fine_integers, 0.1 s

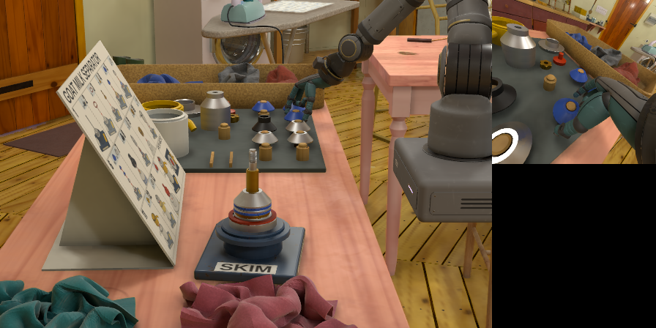R 365 -359 856, 36 21 -91, 51 -86 0, 44, tips 12 0 104, 12 78 105, 5 37 62. Base. Camera 466 1541 1343, 1 -95 -31, -100 -1 0
36498,-35933,85574,-28642,-7783,-6200,4403,1226,50,10443,1232,7767,10548,509,3659,6214,0,0,0

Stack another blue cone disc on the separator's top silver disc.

36463,-35972,84840,-28661,-7789,-6182,4390,1224,44,10444,1237,7762,10552,511,3660,6226,-8,-3,0
